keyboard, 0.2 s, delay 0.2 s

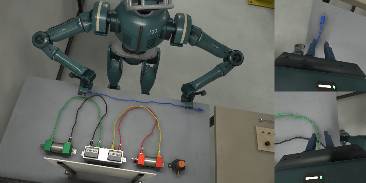R -212 1277 590, -31 95 3, 10 0 100, 27. L 460 1281 525, 35 94 -4, -10 0 -99, 27. Base. Camera 1343, 9 90 42, 99 -10 0

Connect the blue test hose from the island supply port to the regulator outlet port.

B -5 24 -0.7
